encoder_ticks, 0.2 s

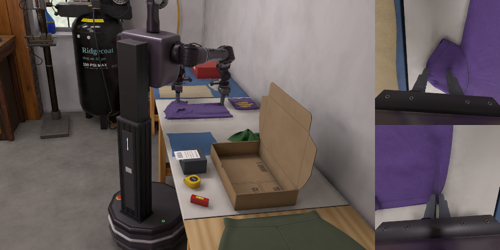R joints 84 14 -119 51 -58 14 -3, 617 -155 25, 5 4 -100, 71 71 6, 6. L joints 86 27 -116 91 -62 -5 109, 464 121 23, 0 0 -100, -71 -70 0, 38. Torso joints 771. Base. Camera -1348 -1183 902, 75 50 -43, 57 -82 4
3008,2209,693,2624,1384,2209,2019,6,3026,2356,726,3088,1345,1995,3284,38,771,0,0,2048

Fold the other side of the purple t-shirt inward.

3008,2209,693,2625,1384,2209,2020,7,3022,2353,718,3081,1355,1994,3281,38,770,0,0,2048
